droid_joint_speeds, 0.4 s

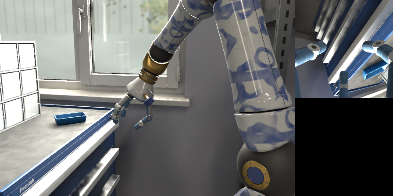R joints 84 14 -17 107 35 49 -75, 82 -487 191, 32 -32 -89, 63 -63 45, 69, tips 0 -41 145, 37 22 146, -37 22 145. Torso joints 488. Camera 472 234 440, -53 -82 -21, -84 55 1

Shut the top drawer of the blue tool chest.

[0.00, -0.02, -0.01, -0.02, -0.02, 0.03, 0.01, 0.51, 0.000, -0.004, 0.002, 0.000, 0.000, 0.000, 0.000, 0.000, 0.000, 0.000]
